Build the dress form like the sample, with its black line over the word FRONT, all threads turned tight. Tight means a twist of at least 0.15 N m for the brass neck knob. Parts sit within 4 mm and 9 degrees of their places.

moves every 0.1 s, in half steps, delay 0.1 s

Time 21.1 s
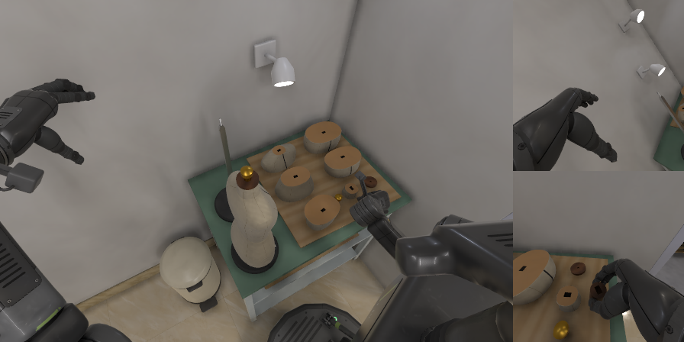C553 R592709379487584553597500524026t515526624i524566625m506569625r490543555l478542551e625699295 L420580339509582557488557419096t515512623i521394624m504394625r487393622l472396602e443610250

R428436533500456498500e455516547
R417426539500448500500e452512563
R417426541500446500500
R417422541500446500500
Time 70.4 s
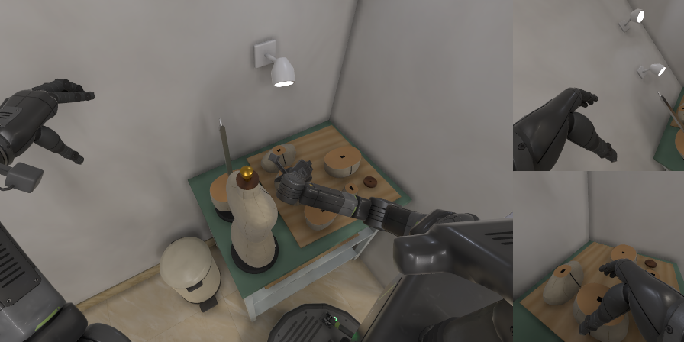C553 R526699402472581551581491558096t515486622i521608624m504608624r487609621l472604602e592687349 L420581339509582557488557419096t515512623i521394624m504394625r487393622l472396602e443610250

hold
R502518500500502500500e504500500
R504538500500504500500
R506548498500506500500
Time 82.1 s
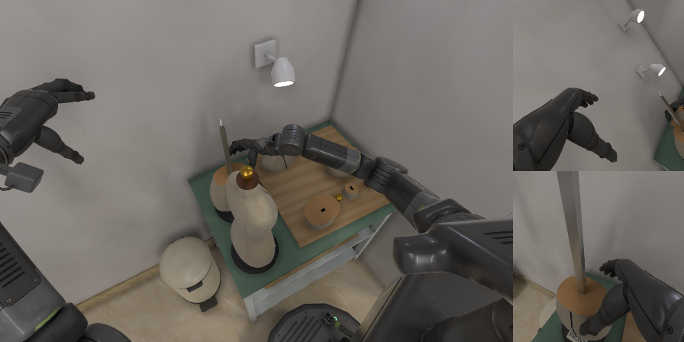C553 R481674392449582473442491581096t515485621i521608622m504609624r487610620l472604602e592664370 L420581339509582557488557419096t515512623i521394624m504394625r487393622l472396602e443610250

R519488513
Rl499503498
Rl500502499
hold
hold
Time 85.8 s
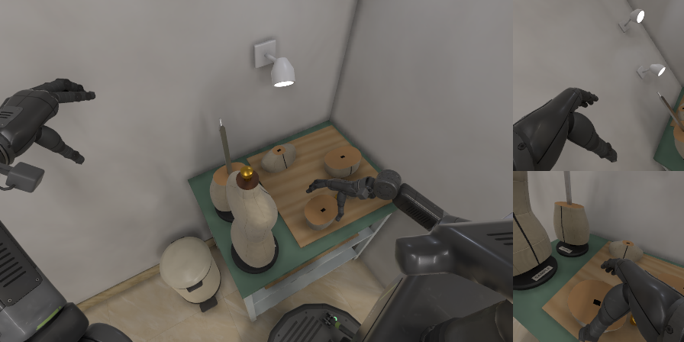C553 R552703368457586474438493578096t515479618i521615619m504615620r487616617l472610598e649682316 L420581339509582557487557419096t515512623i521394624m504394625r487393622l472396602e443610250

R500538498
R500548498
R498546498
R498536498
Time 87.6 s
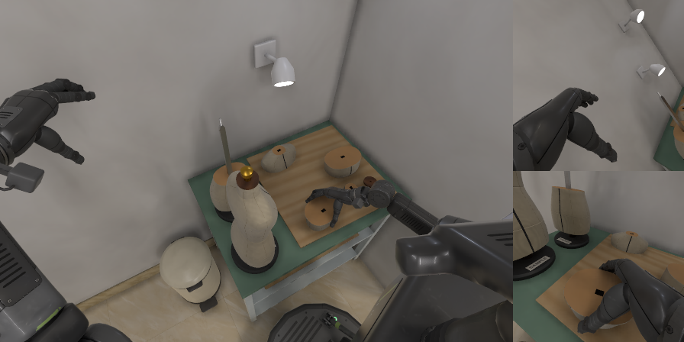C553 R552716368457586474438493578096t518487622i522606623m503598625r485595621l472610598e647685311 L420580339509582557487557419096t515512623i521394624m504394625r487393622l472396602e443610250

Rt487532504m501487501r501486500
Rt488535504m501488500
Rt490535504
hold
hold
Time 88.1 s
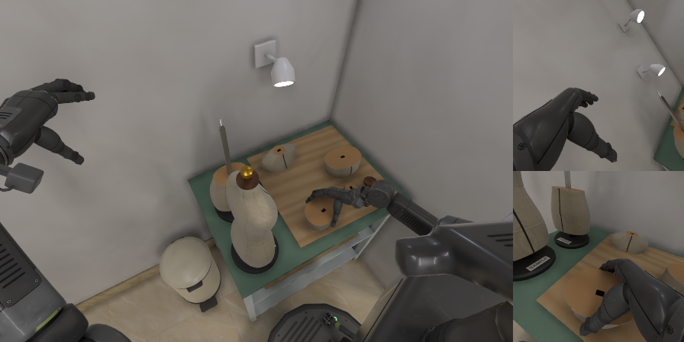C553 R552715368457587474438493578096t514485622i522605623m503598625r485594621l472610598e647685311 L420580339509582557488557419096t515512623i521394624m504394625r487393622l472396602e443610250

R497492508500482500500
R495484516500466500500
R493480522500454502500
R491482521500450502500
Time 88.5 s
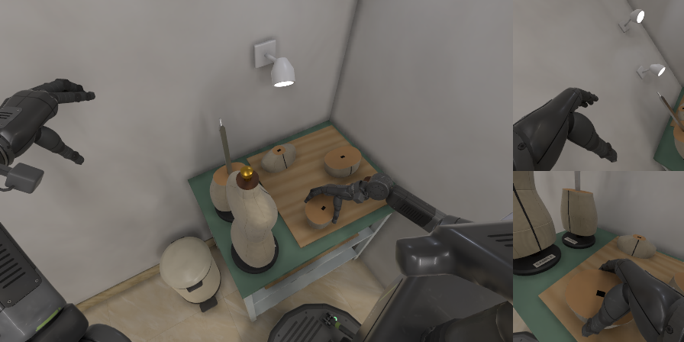C553 R551714370462587467427493568096t510485621i522604623m502598625r485595621l472610598e648682318 L420580339509582557488557419096t515512623i521394624m504394625r487393622l472396602e443610250

R489488521502450500500
R489492519502450500500
R491496519500450500500
R491496519500450500500
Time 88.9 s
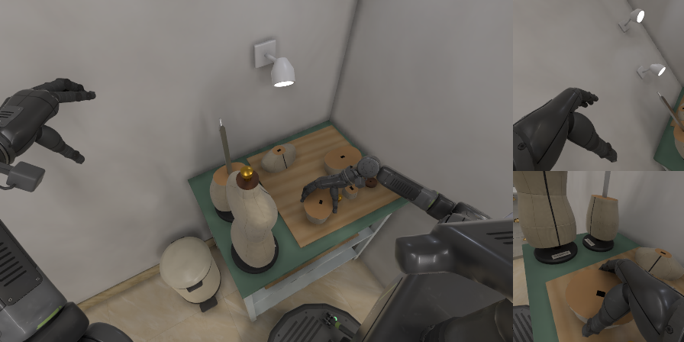C553 R550712374476587456407493536096t510485621i522604623m502598625r485595621l471611598e644677336 L420581339508582557488557419096t515512623i521394624m504394625r487393622l472396602e443610250

R489496519500450500500
R489496517500450500500
R489496517502450500500
R489496517502450500500
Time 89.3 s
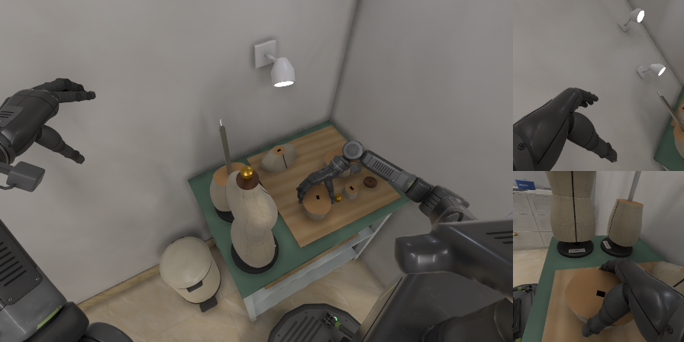C553 R548712378494586450400493501096t510485621i522604623m502598625r485595621l471611598e632675350 L420581339508582557488557419096t515512623i521394624m504394625r487393622l472396602e443610250

R489498517500448500500
R489500515500448500500
R489504515502450500500
R489506513502454500500
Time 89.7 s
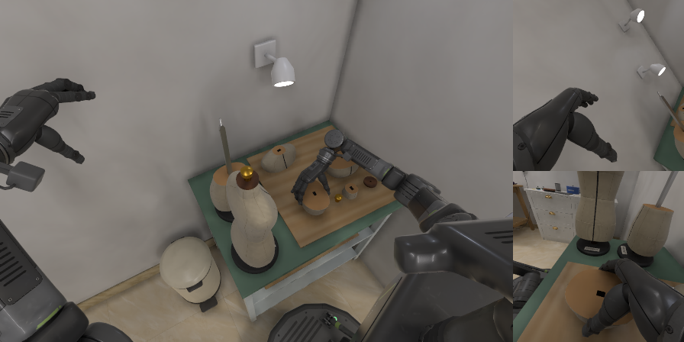C553 R547713382512586451407493464096t510485621i522604623m502598625r485595621l471611598e616674360 L420581339509582557488557419096t515512623i521394624m504394625r487393622l472396602e443610250

R493510510500468500500
R496512506500480500500
R500508502
R500502498502498500500
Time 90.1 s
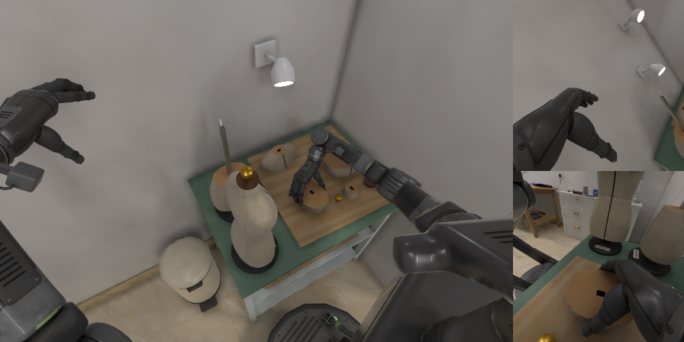C553 R546715384522586455417493445096t511485621i522604623m503598625r485595621l471611598e603672364 L420581339509582557488557419096t515512623i521394624m504394625r487393622l472396602e443610250

hold
hold
Rt501525505i499490502m501491500r501491501l500501499
Rt500508502i500497501m500497500r500496500l500501500
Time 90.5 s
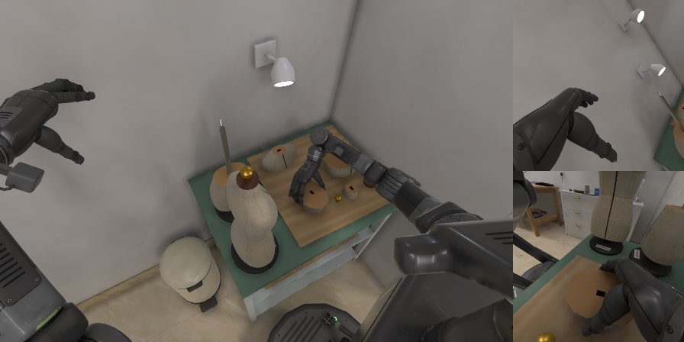C553 R546715384523586455417493445096t511485621i522604623m503598625r485595621l471611598e602671364 L420581339509582557488557419096t515512623i521394624m504394625r487393622l472396602e443610250

Rt499499500i500501500m500501500r500501500
R500496498t497498498i500501500m500501500r500501500e504494504
R500474496t497498498i500501500m500501500r500502500l500503498e515480513
R500450498500502502500t498501499i500501500m500502500r500502500l500503497e521474515
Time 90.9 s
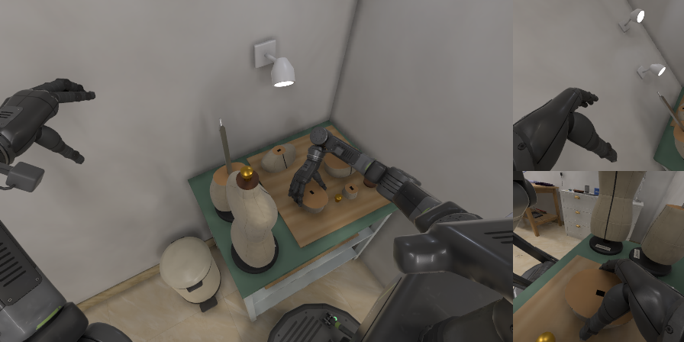C553 R545715384523586455417493445096t513478619i522607623m502600625r485597621l471611597e603671365 L420581339509582557488557419096t515512623i521394624m504394625r487393622l472396602e443610250

R492438501500516502500t499499498i500502500m500507500r500504500l501504496
R484444503500532500500t501491496i500510495m501517495r501512498l501506495
R476464504498548500500t504494497i499508496m501515495l501503498
R470484506498558500500t500497499i499505497m501508496r502509497
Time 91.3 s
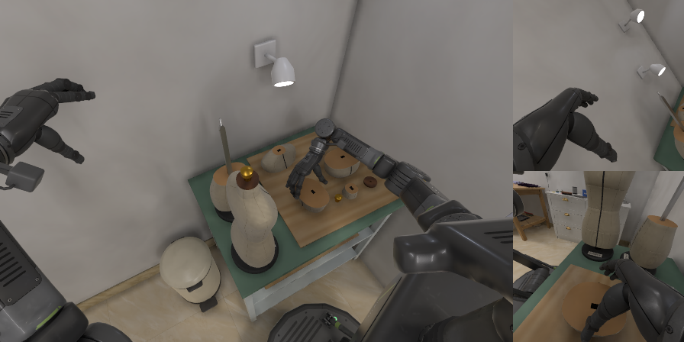C553 R543704385516587453410493458096t512476617i522613621m503611623r485605620l471617592e608667366 L420581339509582557488557419096t515512623i521394624m504394625r487393622l472396602e443610250

R469496508498562500500t502503501r502508497l501496504
R469498508500562500500t501504502i500499500e544520471
R470498506500562500500m501500500l500497503
R472498504500562500500t501501500
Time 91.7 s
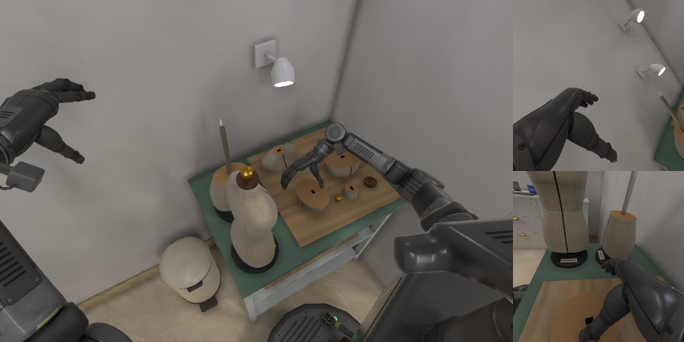C553 R535703387494586450400493501096t514478618i521615619m503615620r487615617l472614595e618670362 L420581339509582557488557419096t515512623i521394624m504394625r487393622l472396602e443610250

R476498504500564502500
R478498503500564502500
R484498499500562500500
R490498499498562500500
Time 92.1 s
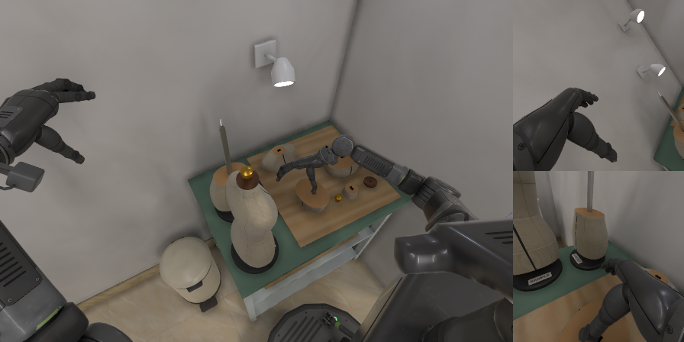C553 R530703388472586457411493545096t515479618i521615619m504615620r487616616l472613596e627672356 L420581339509582557487557419096t515512623i521394624m504394625r487393622l472396602e443610250

R494498498498562502500
R498498496500562502500e519528459
R502498494500562500500
R506498494498564500500
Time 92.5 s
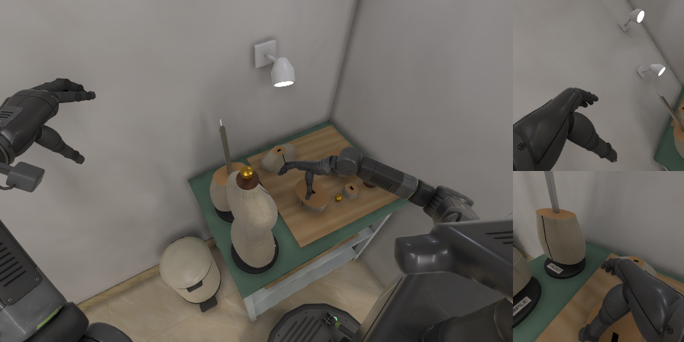C553 R528703389456585473439493579096t515479618i521615619m504615620r487616616l472613596e634674349 L420581339509582557487557419096t515512623i521394624m504394625r487393622l472396602e443610250

R510498495500564500500
R514500493500564500500
R518498493500564500500
R520498493498564500500
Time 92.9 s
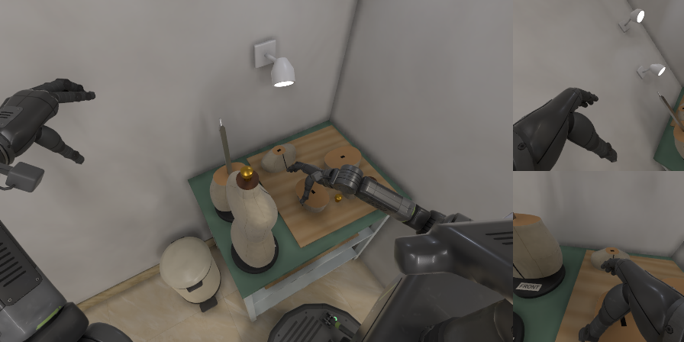C553 R530703389447585495480493598096t515479618i521615619m504615620r487616616l472613596e630687336 L420581339509582557488557419096t515512623i521394624m504394625r487393622l472396602e443610250

R521500491498562500500
R523502489498562500500
R525502490498562500500
R527502490498564500500
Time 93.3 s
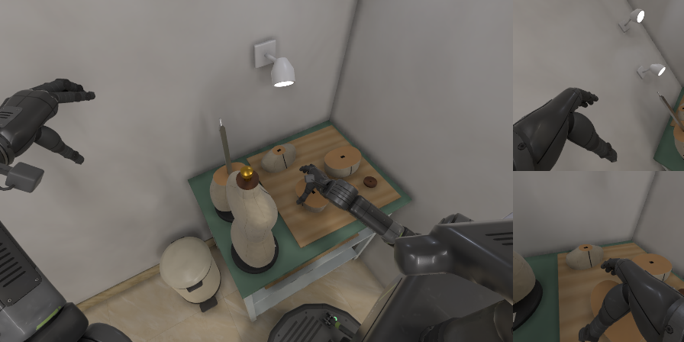C553 R535703388449584518525494597096t515479618i521615619m504615620r487616616l472613596e618698322 L420581339509582557488557419096t515512623i521394624m504394625r487393622l472396602e443610250

R527500490498564500500
R527500490498560498500e439512482
R525502492498552498500e454504497
R520502493498542500500e462504498
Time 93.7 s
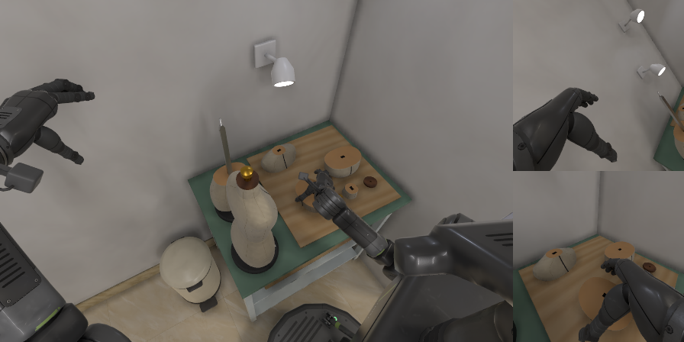C553 R541703387462584538564494577096t515479618i521615619m504615620r487616616l472613596e604703314 L420581339509582557488557419096t515512623i521394624m504394625r487393622l472396602e443610250

R512502495498524500500
hold
hold
R500498500500500500500
hold
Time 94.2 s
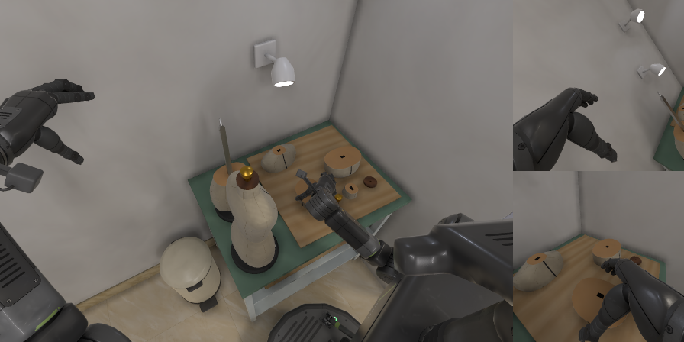C553 R544703387468584543575495566096t515479618i521615619m504615620r487616616l472613596e599703314 L420581339509582557488557419096t515512623i521394624m504394625r487393622l472396602e443610250

R504508500500498500500
R510524505500496500500
R512540507500496500500e532498494
R508548503e534496498
R504544500500498500500e526498496
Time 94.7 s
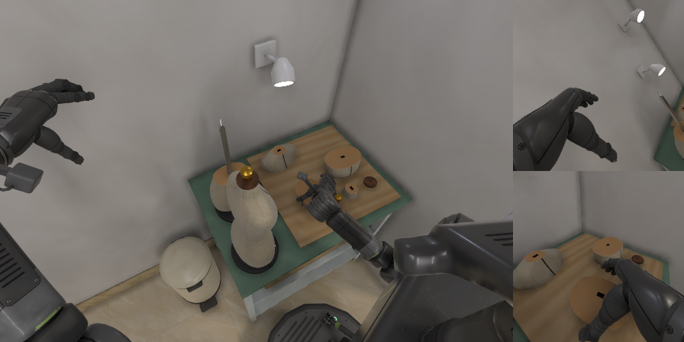C553 R545708388467585542574495568096t515479618i521615619m504615620r487616616l472613596e603703313 L420581339509582557488557419096t515512623i521394624m504394625r487393622l472396602e443610250

R502534498e514500493
R500520498
R500508498
hold
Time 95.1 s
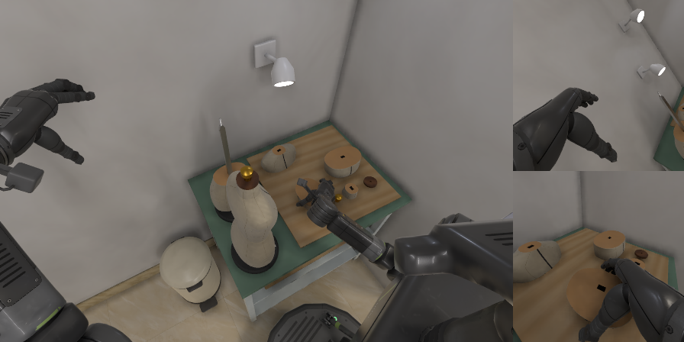C553 R545716388467585542573495568096t515479618i521615619m504615620r487616616l472613596e606703312 L420581339509582557488557419096t515512623i521394624m504394625r487393622l472396602e443610250

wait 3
R502498500
hold
hold
R502498500t506499501i500490504m500488503r500487504
Rt506510505i501486505m499486503r499486504
Rt503512506i502486505m499487503r497486504
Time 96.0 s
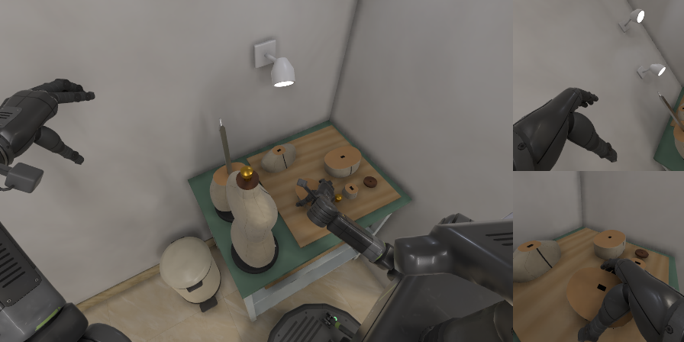C553 R545716388467585542573495568096t518478618i521610621m504610622r487609618l472613596e606703311 L420581339509582557488557419096t515512623i521394624m504394625r487393622l472396602e443610250

Rt498514505i501486503m499488502r498486502
Rt493524506i501486503m500489502r499486502
Rt489532506i501486503m500488501r501486501
Rt486531505i502486502m499487500r501486501
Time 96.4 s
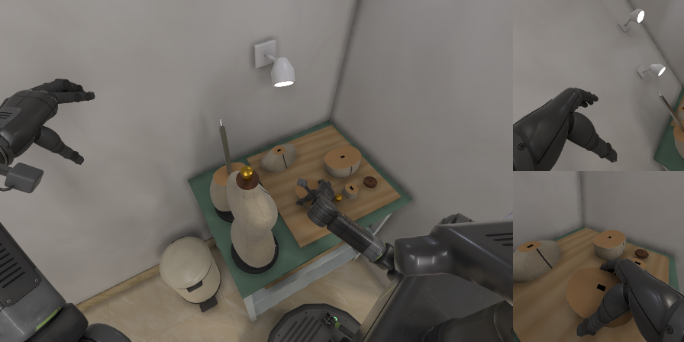C553 R545716388467585542573495568096t518483621i522602623m503601624r485597621l471613596e606703312 L420581339509582557488557419096t515512623i521394624m504394625r487393622l472396602e443610250

Rt486532505m499486500
Rt488534505
Rt491535505
Rt493536506r500485501
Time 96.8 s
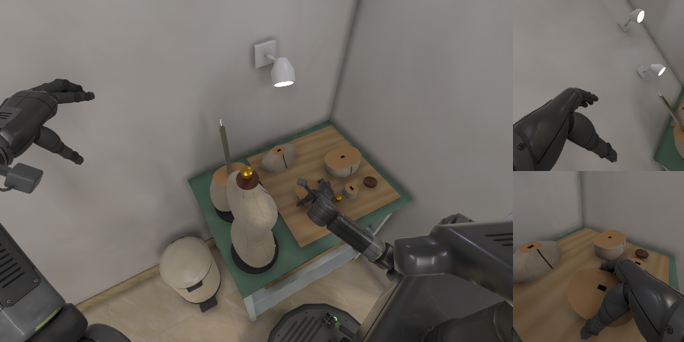C553 R545715388466584542573495568096t512481620i523602623m503601625r485598621l471613596e606703312 L420581339509582557488557419096t515512623i521394624m504394625r487393622l472396602e443610250

hold
R504500498
R504484498
R502466498
R502458500
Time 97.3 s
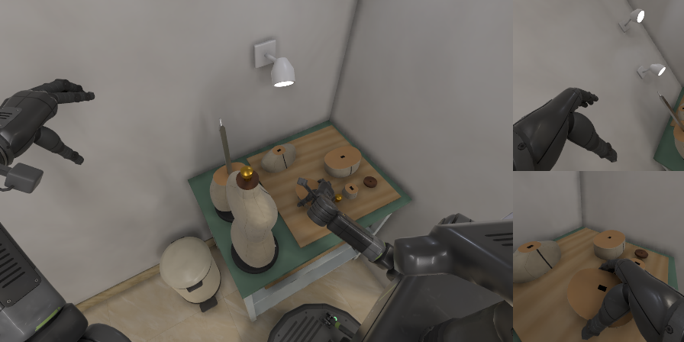C553 R545714388467585541573495568096t509483620i523601623m503600625r485598622l471613596e606703312 L420581339509582557488557419096t515512623i521394624m504394625r487393622l472396602e443610250

R500460500
R500474498
R500488498
hold
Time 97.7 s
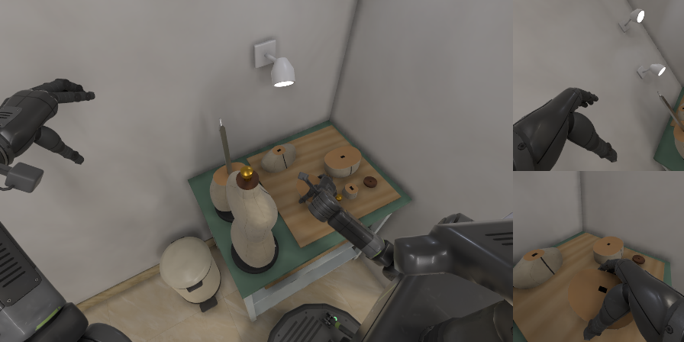C553 R545708388467585542573495568096t507482620i525601623m503600625r484598622l471613596e604703314 L420581339509582557488557419096t515512623i521394624m504394625r487393622l472396602e443610250

hold
R503472512500488500500e510492525
R504444524500478500500e517486545
R506422536498468500500e518480561
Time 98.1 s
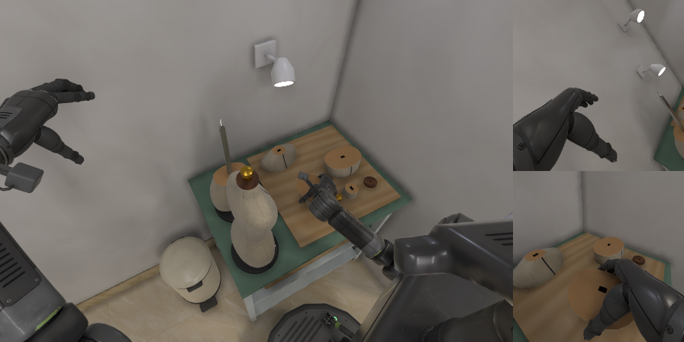C553 R545706389466585541571495570096t506482620i525601623m502600625r484598622l471613596e604703315 L420581339509582557488557419096t515512623i521394624m504394625r487393622l472396602e443610250

R505416540498462500500e516476569
R505410544498460500500e515472575
R503410542500460500500e511466577
R501410540500462500500e507462575
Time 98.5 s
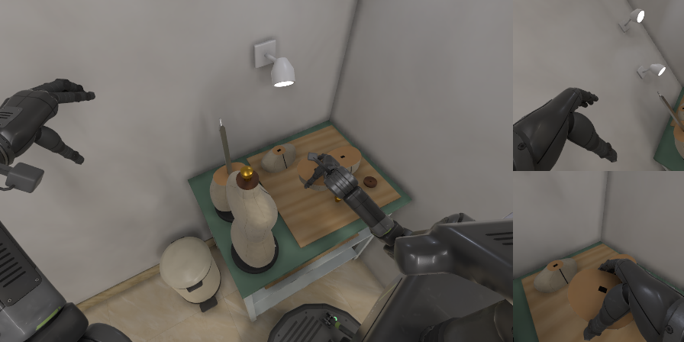C553 R545689397457585529551496586096t506482620i525601623m502600625r484598622l471613596e608698329 L420581339509582557488557419096t515512623i521394624m504394625r487393622l472396602e443610250

R500410536498460500500
R496408534498460500500
R492408532498460500500
R488404527498460500500
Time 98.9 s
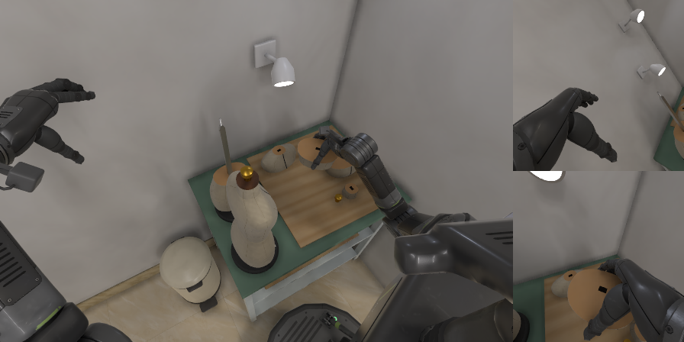C553 R545671405451586515524497597096t506482620i525601623m502600625r484598622l471613596e608689345 L420581339509582557488557419096t515512623i521394624m504394625r487393622l472396602e443610250

R482402523498462500500
R475398516500462500500e489422575
R467394510500460500500e511400579
R460390499500462500500e525384574
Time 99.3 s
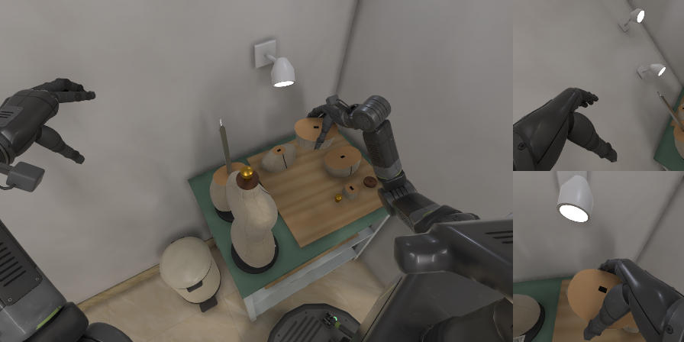C553 R541651409449586499496498600096t506482620i525601623m502600625r484598622l471613596e604675361 L420581339509582557488557419096t515512623i521394624m504394625r487393622l472396602e443610250

R451392489498466502500e514382563
R441398476498470502500e491394552
R434406466498474502500e465410540
R429414453498478500500e454422529
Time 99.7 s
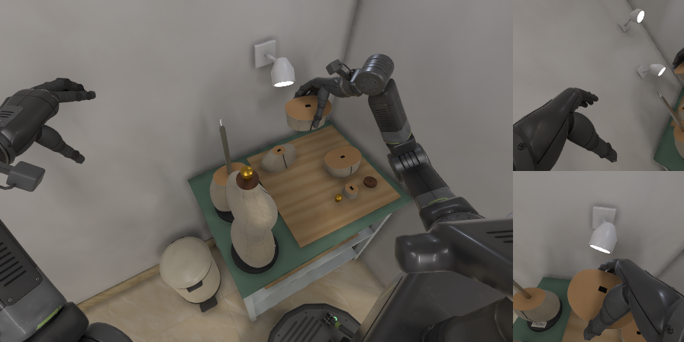C553 R531630408451586485471499596096t506482620i525601623m502600625r484598622l471613596e606652375 L420580339508582557488557419096t515512623i521394624m504394625r487393622l472396602e443610250

R425420447500482500500e446424523
R425424443500484502500e443428516
R423424443500484502500e441428510
R421424443500484502500e430430504
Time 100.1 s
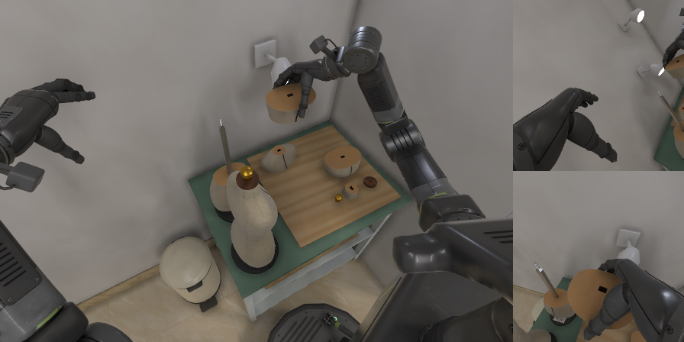C553 R516613398454586478457500590096t506482620i525601623m502600625r484598622l471613596e595635380 L420581339509582557488557419096t515512623i521394624m504394625r487393622l472396602e443610250

R419432447500486500500e416442495
R405452454500488500500e411452488
R390474465500492502500e409468480
R385498477e413484476
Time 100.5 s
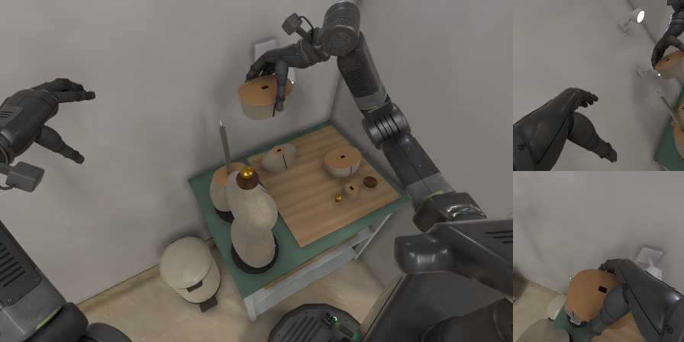C553 R498600387457586473448501585096t506482620i525601623m502600625r484598622l471613596e579622379 L420580339508582557487557419096t515512623i521394624m504394625r487393622l472396602e443610250

R389510485e423488475
R410516492
R438510496
R472504498
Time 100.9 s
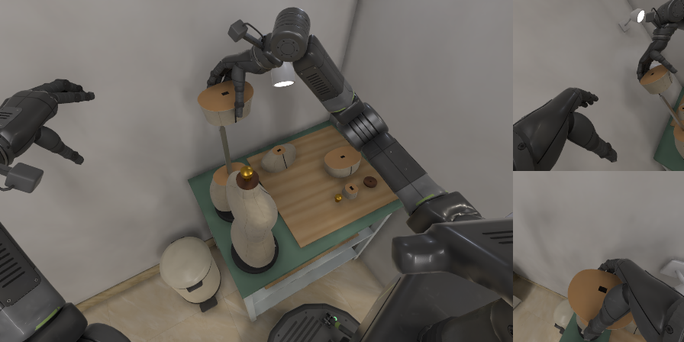C553 R475602384457586472446501584096t506482620i525601623m502600625r484598622l471613596e563619374 L420581339509582557488557419096t515512623i521394624m504394625r487393622l472396602e443610250

hold
R504498500
hold
R502500498
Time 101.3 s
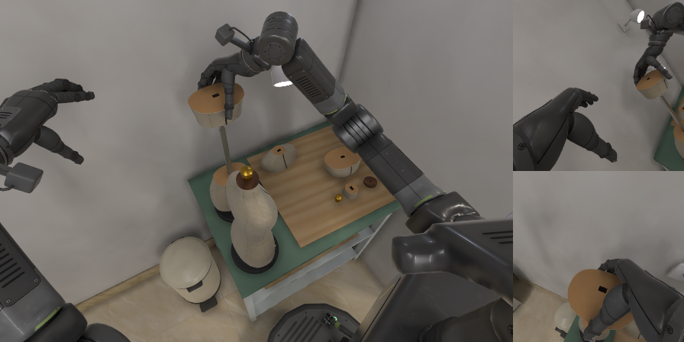C553 R471603383457586472447500585096t506482620i525601623m502600625r484598622l471613596e560619373 L420580339509582557488557419096t515512623i521394624m504394625r487393622l472396602e443610250

R500508496
R502516496498502500500
R502522498
R504524498
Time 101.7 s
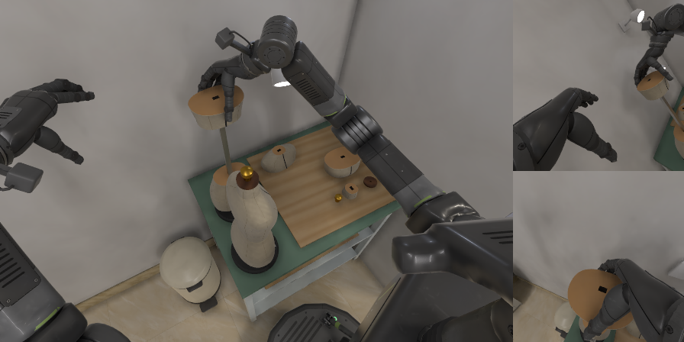C553 R471605383456585472447501585096t506482620i525601623m502600625r484598622l471613596e561620373 L420581339509582557488557419096t515512623i521394624m504394625r487393622l472396602e443610250

R502526498
R502524498
R502526498
R502528500
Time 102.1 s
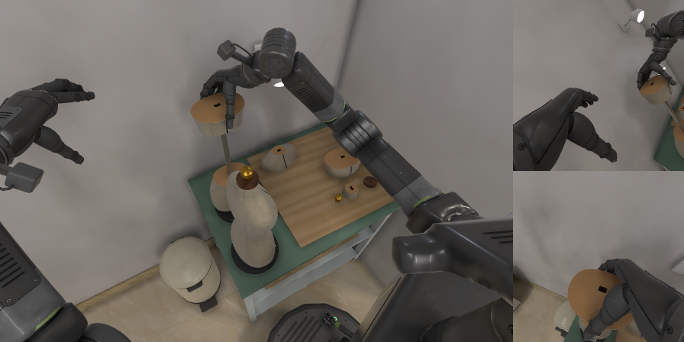C553 R471610383456585472447501585096t506482620i525601623m502600625r484598622l471613596e562625374 L420581339509582557488557419096t515512623i521394624m504394625r487393622l472396602e443610250

R502540500
R502552500
R502568500
R502576500
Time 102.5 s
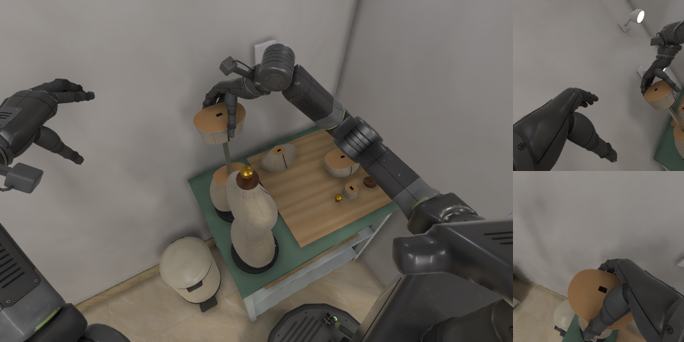C553 R471619383456585472447501585096t506482620i525601623m502600625r484598622l471613596e564631375 L420580339509582557488557419096t515512623i521394624m504394625r487393622l472396602e443610250

R502580500
R502582500e528548500
R502580498
R502580498
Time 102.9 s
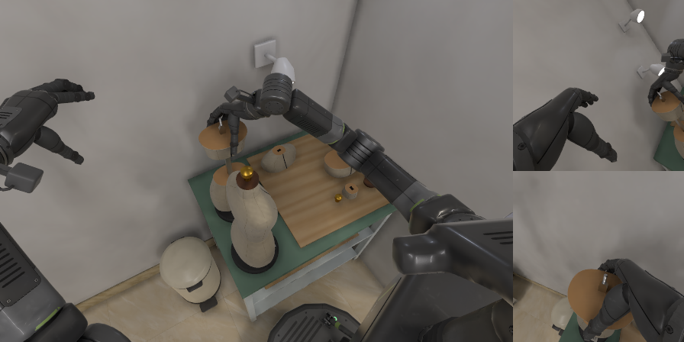C553 R471636383456585471447501585096t506482620i525601624m502600625r484598622l471613596e570642375 L420581339509582557488557419096t515512623i521394624m504394625r487393622l472396602e443610250

R502580500
R502580500
R502576498
R502574498
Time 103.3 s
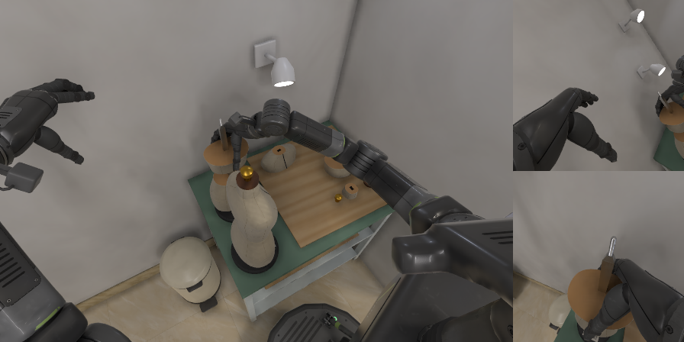C553 R471653383456585471447502585096t506482620i525601623m502600625r484598622l471613596e575651373 L420581339509582557488557419096t515512623i521394624m504394625r487393622l472396602e443610250

R502556500
R502536500
R502516498
hold
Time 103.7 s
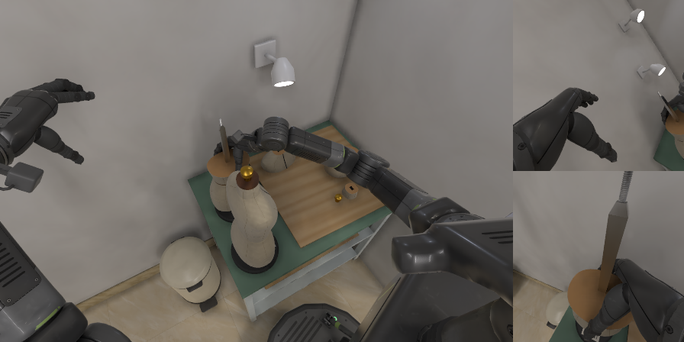C553 R471666383456585471447501585096t506482620i525601623m502600625r484598622l471613596e578658371 L420581339509582557488557419096t515512623i521394624m504394625r487393622l472396602e443610250

hold
R500502500t504525507i500491502m500490501r501491501
Rt501508503i500497501m500497500r500496501
Rt499500500i500501500m500501500r500501500l500501500
